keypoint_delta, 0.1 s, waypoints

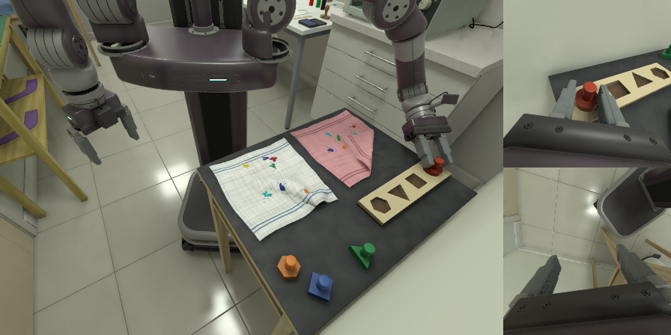R -322 384 412, 0 100 -1, 55 1 84, 94. L 491 432 417, 6 36 -93, -100 8 -3, 37. Base. Camera 1256, 1 74 67, 100 -2 0

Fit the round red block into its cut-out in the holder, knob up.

R499500499501501501501500501 L500501501482500498518498499 B500500500
